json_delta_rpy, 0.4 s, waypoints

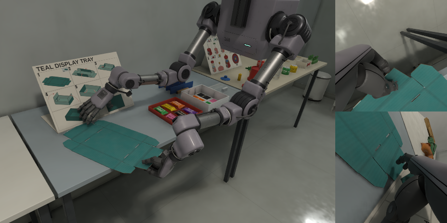R 676 -265 784, 12 -38 -92, 91 42 -6, 96, tips 16 -38 106, 29 132 105, 5 133 105, -19 133 102, -45 125 82. L 647 130 764, 37 -89 -27, -1 -30 95, 0, tips 15 -41 124, 21 -53 124, 5 -51 126, -11 -49 122, -28 -48 109. Base. Camera 997 718 1378, -52 -70 -49, -82 57 6

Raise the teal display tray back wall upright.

{"right": {"position": {"x": -0.1, "y": -0.5, "z": -0.3}, "rotation": {"roll": 0.0, "pitch": 0.0, "yaw": 0.1}, "thumb": {"thumb_x": -1.6, "thumb_y": -0.8, "thumb_z": 0.0}, "index": {"index_x": -0.5, "index_y": -0.3, "index_z": 0.6}, "ring": {"ring_x": -0.4, "ring_y": 0.1, "ring_z": -0.1}, "little": {"little_x": -0.1, "little_y": 0.2, "little_z": 0.2}}, "left": {"position": {"x": 7.5, "y": 21.5, "z": 0.0}, "rotation": {"roll": 0.0, "pitch": 0.0, "yaw": -0.5}, "thumb": {"thumb_x": 5.3, "thumb_y": -35.7, "thumb_z": -20.6}, "index": {"index_x": -1.0, "index_y": 17.3, "index_z": -8.4}, "middle": {"middle_x": 0.0, "middle_y": 11.5, "middle_z": -6.6}, "ring": {"ring_x": 0.9, "ring_y": 7.0, "ring_z": -3.4}, "little": {"little_x": -1.0, "little_y": 1.1, "little_z": 0.0}}}
